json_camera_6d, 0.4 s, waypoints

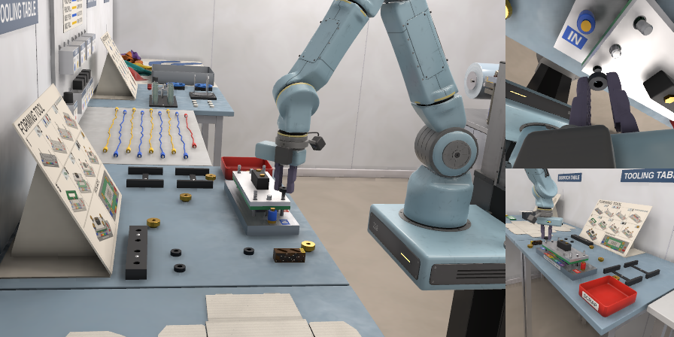R 76 39 1291, -7 96 27, -85 -19 48, 18. Base. Camera 480, 7 -96 -27
{"arm": {"position": [0.076, 0.039, 1.291], "rotation": [-0.518, 0.200, -0.832, -0.853, -0.195, 0.484], "gripper": 0.018}, "base": [0.000, 0.000, 0.000]}

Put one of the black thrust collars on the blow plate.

{"arm": {"position": [0.075, 0.050, 1.295], "rotation": [-0.517, 0.199, -0.832, -0.853, -0.195, 0.483], "gripper": 0.000}, "base": [0.000, 0.000, 0.000]}
